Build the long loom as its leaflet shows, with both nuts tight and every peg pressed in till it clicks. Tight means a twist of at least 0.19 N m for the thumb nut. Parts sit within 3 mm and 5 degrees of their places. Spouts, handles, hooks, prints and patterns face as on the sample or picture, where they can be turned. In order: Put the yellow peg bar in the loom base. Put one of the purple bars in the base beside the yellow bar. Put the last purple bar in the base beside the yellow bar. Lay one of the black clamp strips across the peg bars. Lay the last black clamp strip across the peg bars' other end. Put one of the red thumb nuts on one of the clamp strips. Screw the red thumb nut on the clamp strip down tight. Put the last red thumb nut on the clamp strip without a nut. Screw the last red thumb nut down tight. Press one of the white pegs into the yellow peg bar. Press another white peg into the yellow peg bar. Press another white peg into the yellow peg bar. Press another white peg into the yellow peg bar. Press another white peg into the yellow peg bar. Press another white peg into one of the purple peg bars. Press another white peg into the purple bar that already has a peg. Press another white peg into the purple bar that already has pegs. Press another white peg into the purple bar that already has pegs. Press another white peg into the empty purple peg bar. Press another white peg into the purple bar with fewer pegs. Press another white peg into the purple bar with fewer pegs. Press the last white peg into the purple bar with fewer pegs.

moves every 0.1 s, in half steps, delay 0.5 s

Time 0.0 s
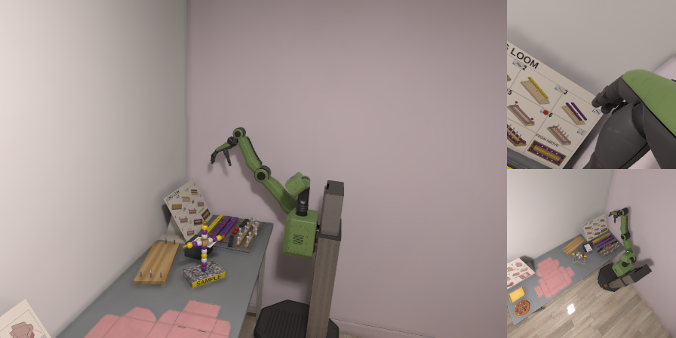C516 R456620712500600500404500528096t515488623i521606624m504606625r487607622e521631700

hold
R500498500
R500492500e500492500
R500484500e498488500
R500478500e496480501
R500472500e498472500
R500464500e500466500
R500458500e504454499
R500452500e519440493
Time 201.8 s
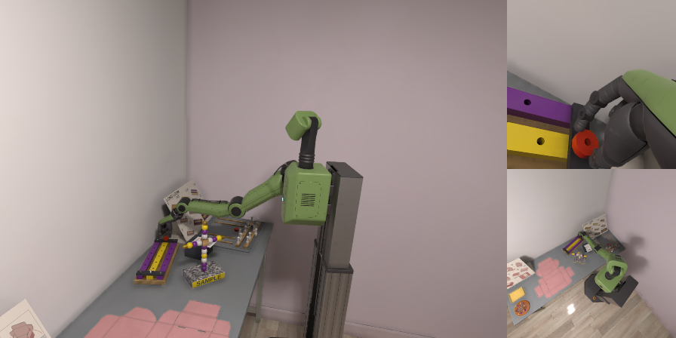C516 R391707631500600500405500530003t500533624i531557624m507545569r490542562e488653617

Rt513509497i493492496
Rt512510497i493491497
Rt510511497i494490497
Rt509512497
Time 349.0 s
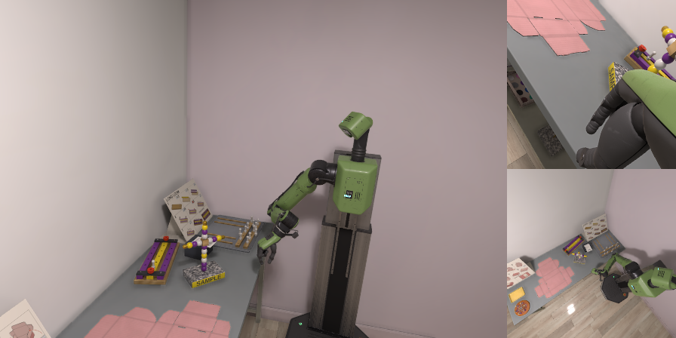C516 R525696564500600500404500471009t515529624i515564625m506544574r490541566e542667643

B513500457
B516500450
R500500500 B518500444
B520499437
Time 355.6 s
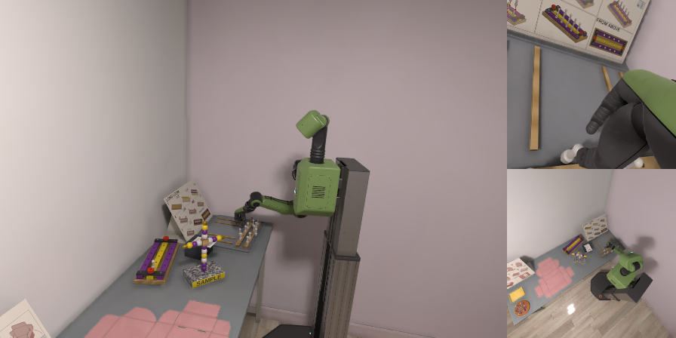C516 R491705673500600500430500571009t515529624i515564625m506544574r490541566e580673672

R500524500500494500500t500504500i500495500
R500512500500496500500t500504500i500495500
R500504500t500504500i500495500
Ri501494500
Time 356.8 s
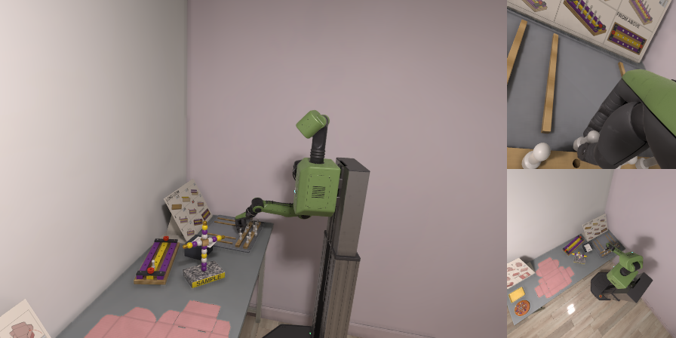C516 R492714672500600500423500563001t515534624i516556626m506544574r490541566e585673670

R499462498500510500500
R497456499500512500500m500500497r500501497
R488456499500510500500
R471458497501506502500
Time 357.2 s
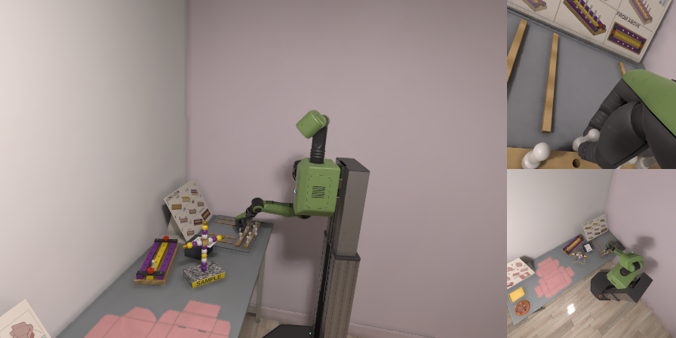C516 R492714672500600500423500563000t515536624i516556625m506544571r490541562e585673670

R444466496499500503500m500500497r500501498
R417476497499494503500
R401480496501488502500
R393480495500484500500
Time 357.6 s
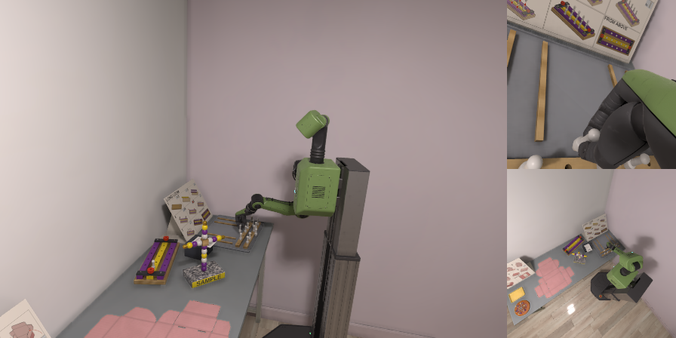C516 R492707672500600500427500569000t515536624i517556625m506544567r490541559e582673672

R391482494500484500500
R391482494500484500500
R393480495500484500500
R396480496500484500500
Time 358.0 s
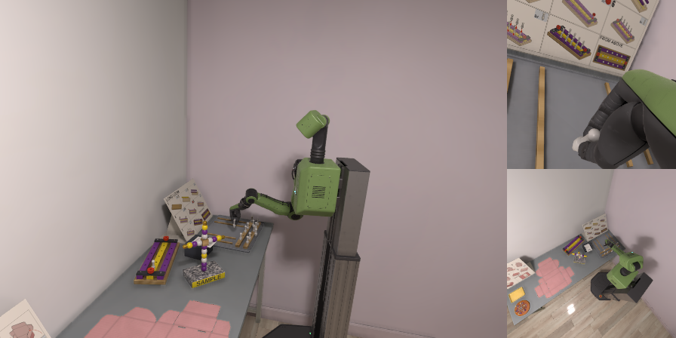C516 R481699671498600500428499569000t515536624i517556625m506544564r490542556e568676668

R402484495500484500500
R414486496502484499500
R438490499503488501500
R462494500501494502500
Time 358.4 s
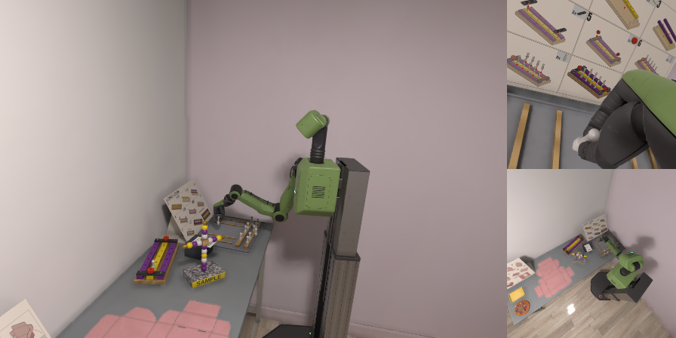C516 R457695670499600499420500560000t515536624i517556625m506544563r490542556e545675660

R484496499
R496498500
hold
hold
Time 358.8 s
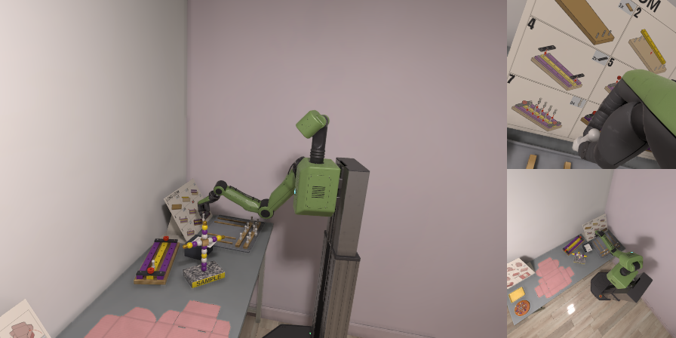C516 R435691669501600499413501550000t515536624i517556625m506544563r490542556e526668654

B500500501
B500500508
B501500522
R499500498500498500500 B502500538
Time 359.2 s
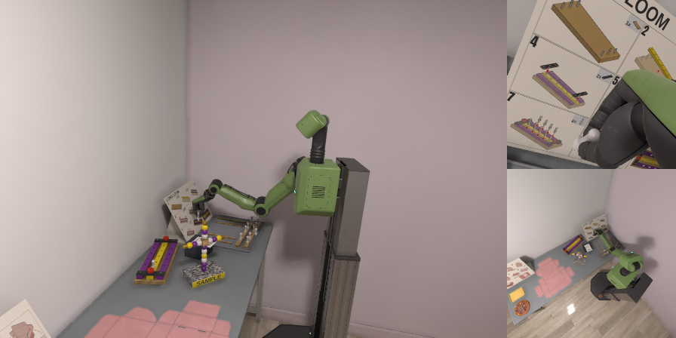C516 R430690669500600500412500547000t515536624i517556625m506544563r490542556e521665653

R497500495 B502500551
B502500560
R499498498 B502500567
B502500570
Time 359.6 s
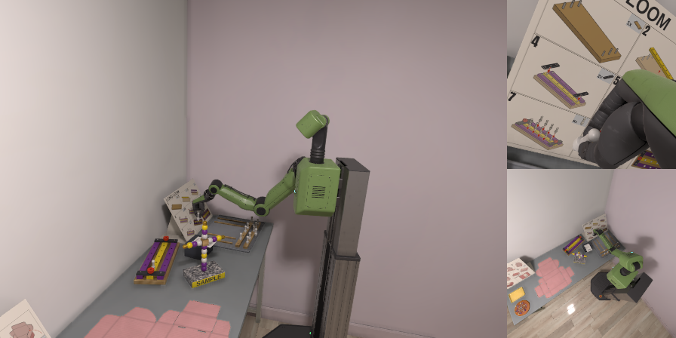C516 R429691668500600500412500547000t515536624i517556625m506544563r490542556e521665653

B503500570
B503500565
B502500558
B502500547
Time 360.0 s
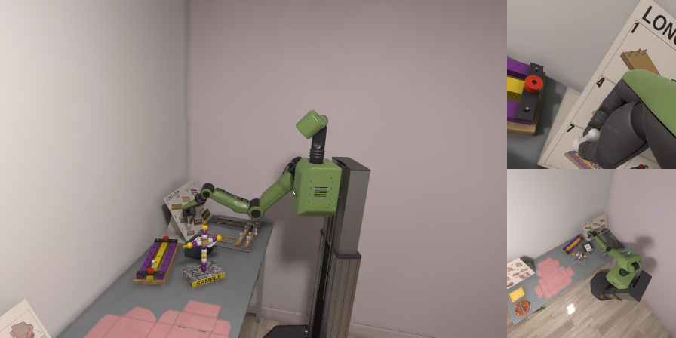C516 R418691643500600500406500533000t515536624i517556625m506544563r490542556e511665642

R502498502 B501500534
Rt502511497i501490497m500501499r500501500 B501500518
R500500502
R500500504
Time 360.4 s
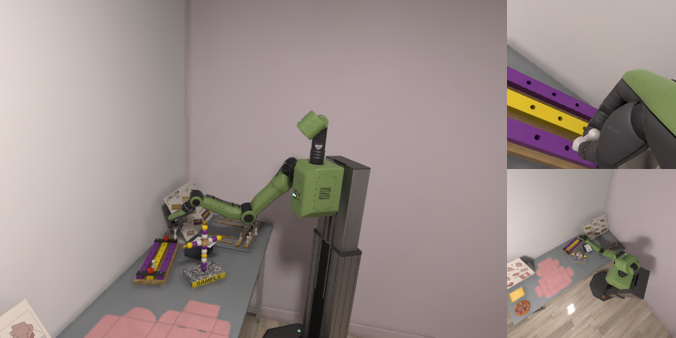C516 R409691606500600500401500512000t515536624i517556625m506544563r490542556e500665625

hold
hold
R502500498500500500500t501509497i502488496
hold
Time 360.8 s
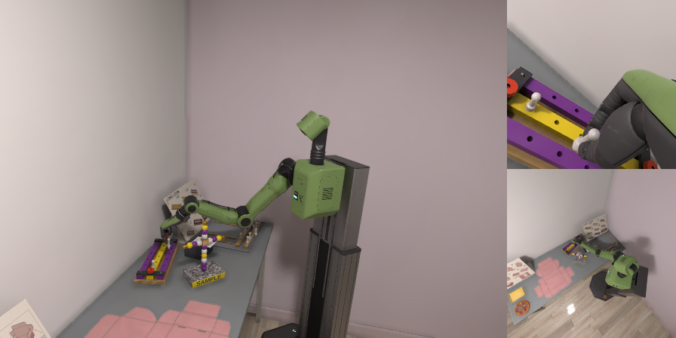C516 R407690587500600500400500501000t515536624i516556625m506544563r490543556e496665615

R500500500
hold
hold
E499500
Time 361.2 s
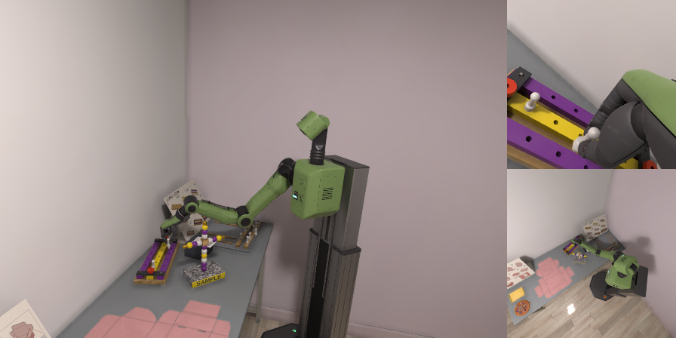C516 R407690588500600500400500502000t516537624i516557626m506545563r490543556e496665615

E484500
E455500
E424500
E403500
E402500
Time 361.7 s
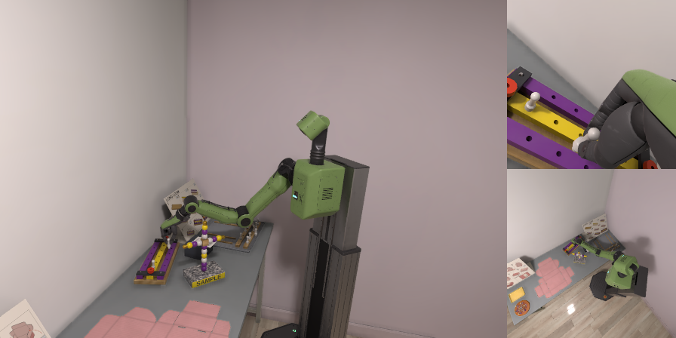C516 R407691588500600500400500502000t516537624i516556626m506545563r490543556e496665615

E422500
hold
hold
hold
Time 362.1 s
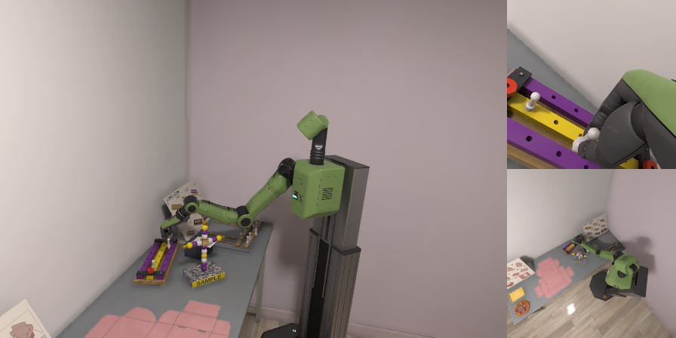C516 R407690588500600500400500502000t516537624i516556626m506545563r490543556e496665615

hold
hold
hold
hold
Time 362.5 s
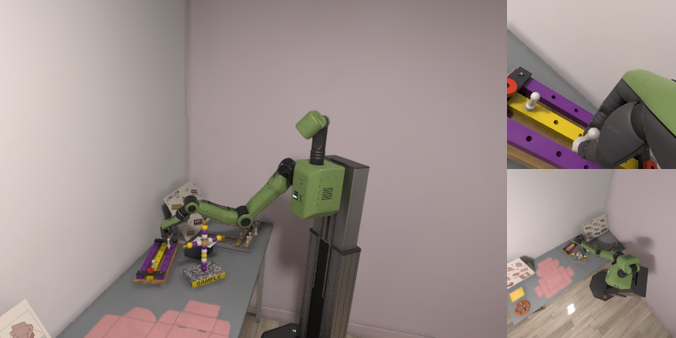C516 R407690588500600500400500502000t516537624i516556626m506545563r490543556e496665615

R489506493500498500500
R476512484500494500500
R461518475500492500500
R451526469500490500500
R453534470500490500500
R465538477501492502500
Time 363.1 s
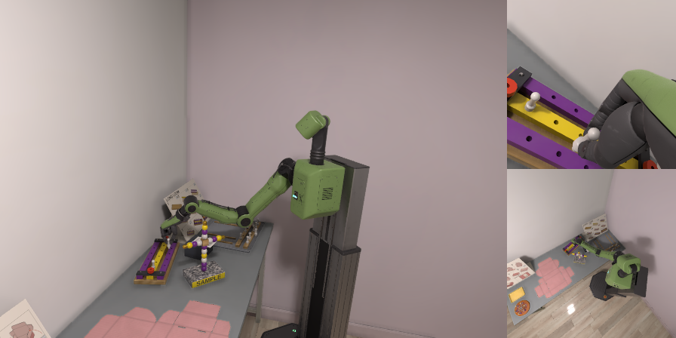C516 R407691588500600500400500501000t516537624i516556626m506545563r490543556e496665615

R481536488501494502500
R493530497
R499518498
hold
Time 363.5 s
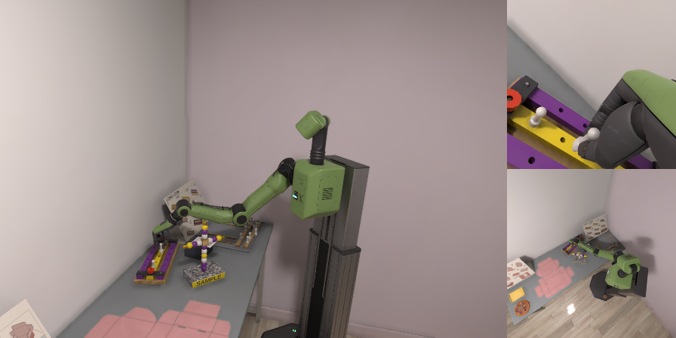C516 R399695583501600500400501496000t516537624i516556626m506545563r490543556e491660610

R500500500
hold
hold
hold
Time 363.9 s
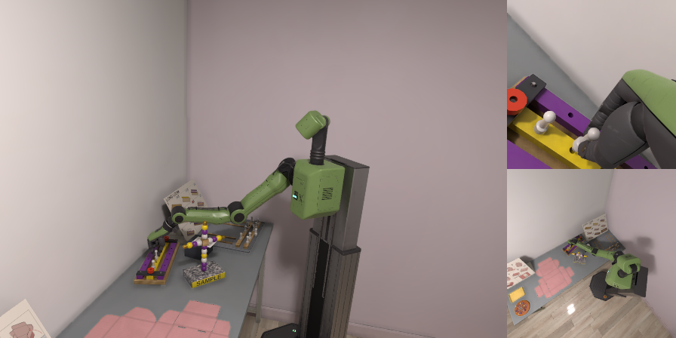C516 R394703580501600501400501491000t516537624i516556626m506545563r490543556e488656606

R498502501500500504500t500510497
R499504503498498508500
R499504503499498510500
R498504504500498507500
R499502503500498504500
R500502500
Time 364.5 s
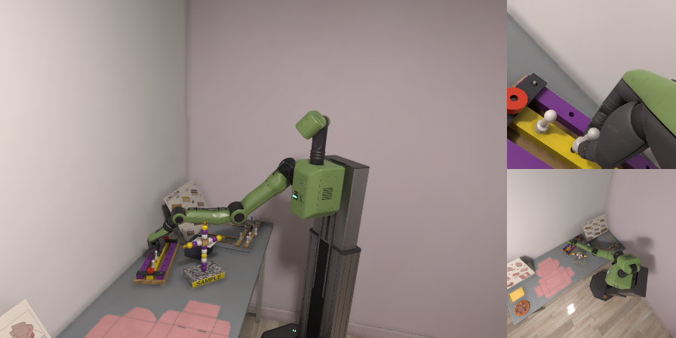C516 R394703580500600500400500491000t516537624i516556626m506545563r490543556e488656606

hold
hold
R503500498
R506502499
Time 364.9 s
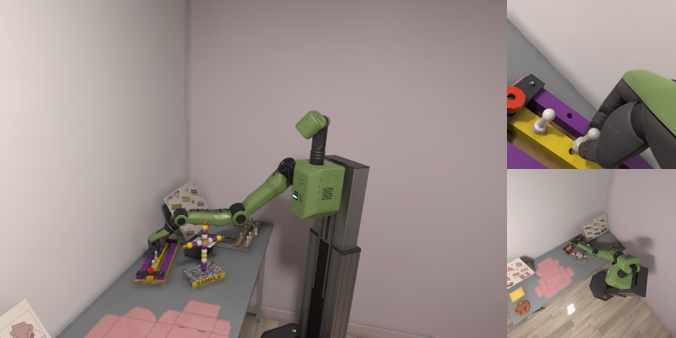C516 R393704580494600500401494490000t515537624i516556626m506545563r490543556e490659608

R504508500
R502512499
hold
R500504500
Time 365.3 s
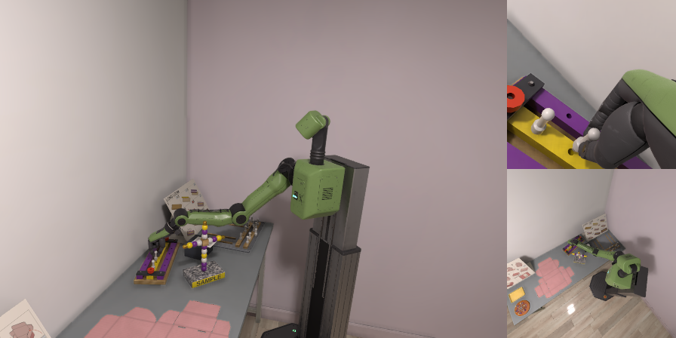C516 R393704580493600500401493489000t515537624i516556626m506545563r490543556e490659608

R500502500
hold
hold
R498506501
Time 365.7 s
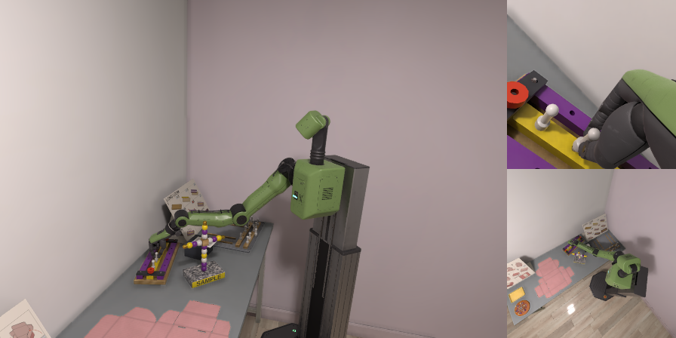C516 R394706580493600500401493489000t515537624i516556626m506545563r490543556e491660608

R497512499
R498516501
R501522502500498500500
R501530502
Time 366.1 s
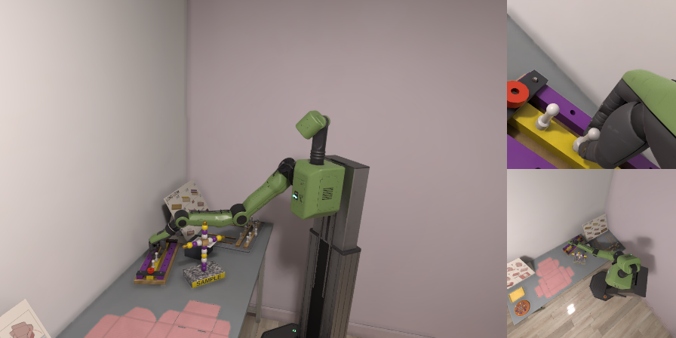C516 R394706580493600500401493489000t515537624i516556626m506545563r490543556e491660608

R501534502
R502540503
R503544505
R503542505
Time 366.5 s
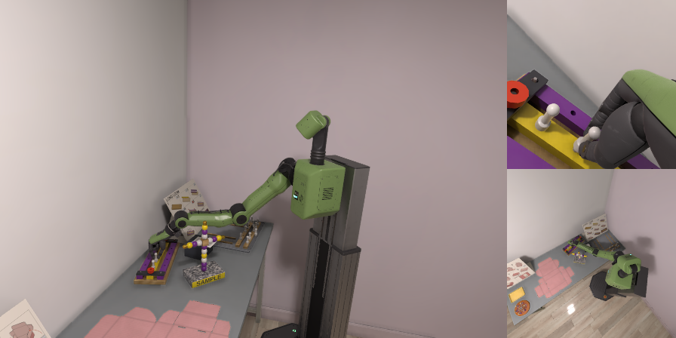C516 R393707580493600499401493489000t515537624i516556626m506545563r490543556e490659608

hold
hold
R502520503
R501508502t502507498i502492497
